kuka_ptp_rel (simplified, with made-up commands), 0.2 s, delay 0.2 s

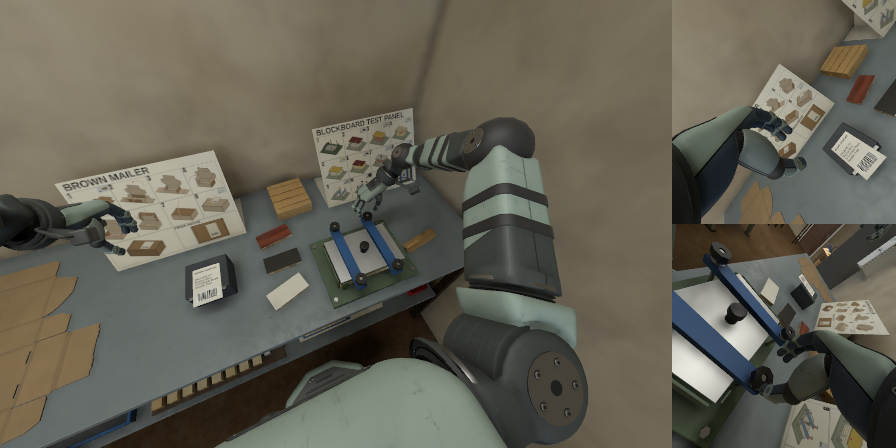R joints 117 34 1 71 -30 -55 -92, 525 -311 137, 0 -1 -100, 4 100 -1, 44, tips 13 11 104, 20 67 105, 5 68 105, -9 34 55. L joints 161 47 36 118 50 -10 -34, 484 242 349, 1 0 -100, -99 17 -1, 36, tips 12 -15 104, 20 -63 105, 6 -63 105, -8 -34 55. Torso joints 818. Base. Head -23 53. Camera 123 -29 694, 56 -24 -80, -39 -92 0

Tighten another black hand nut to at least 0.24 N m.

R: PTP_REL {A1 -7.04, A2 -0.32, A3 4.04, A4 -9.04, A5 -2.34, A6 -7.59, A7 -2.81}
R: GRIP(39.5)
R: SET_thumb({thumb_x 0.0, thumb_y -0.8, thumb_z 0.0})
R: SET_index({index_x 0.0, index_y -0.1, index_z 0.0})
R: SET_middle({middle_x 0.0, middle_y -0.4, middle_z 0.0})
R: SET_ring({ring_x 1.0, ring_y -0.1, ring_z 0.4})
L: PTP_REL {A1 -0.05, A2 -0.01, A3 -0.01, A4 -0.05, A5 -0.03, A6 0.00, A7 -0.03}
L: GRIP(35.3)
